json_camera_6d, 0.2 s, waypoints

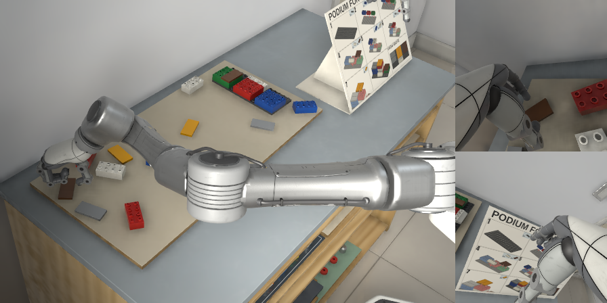R 429 -385 1516, -9 75 66, -54 -59 60, 104, tips 9 -10 133, 25 112 135, 7 113 135, -11 113 131. L -369 72 1302, -8 74 66, 99 1 11, 26, tips 15 -21 122, 17 -79 123, 7 -47 81, -11 -44 71. Base. Camera 979, 9 -74 -66
{"right": {"position": [0.429, -0.385, 1.516], "rotation": [-0.839, 0.304, -0.451, -0.537, -0.594, 0.599], "gripper": 0.104, "thumb": [0.009, -0.010, 0.133], "index": [0.025, 0.112, 0.135], "middle": [0.007, 0.113, 0.135], "ring": [-0.011, 0.113, 0.131]}, "left": {"position": [-0.369, 0.072, 1.302], "rotation": [-0.070, -0.669, 0.740, 0.994, 0.013, 0.106], "gripper": 0.026, "thumb": [0.015, -0.021, 0.122], "index": [0.017, -0.079, 0.123], "middle": [0.007, -0.047, 0.081], "ring": [-0.011, -0.044, 0.071]}, "base": [0.000, 0.000, 0.000]}

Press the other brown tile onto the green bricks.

{"right": {"position": [0.429, -0.385, 1.516], "rotation": [-0.839, 0.304, -0.452, -0.537, -0.594, 0.598], "gripper": 0.104, "thumb": [0.009, -0.010, 0.133], "index": [0.025, 0.112, 0.135], "middle": [0.007, 0.113, 0.135], "ring": [-0.011, 0.113, 0.131]}, "left": {"position": [-0.370, 0.081, 1.310], "rotation": [-0.061, -0.671, 0.739, 0.995, 0.022, 0.102], "gripper": 0.024, "thumb": [0.015, -0.021, 0.122], "index": [0.017, -0.079, 0.123], "middle": [0.007, -0.047, 0.081], "ring": [-0.011, -0.044, 0.071]}, "base": [0.000, 0.000, 0.000]}
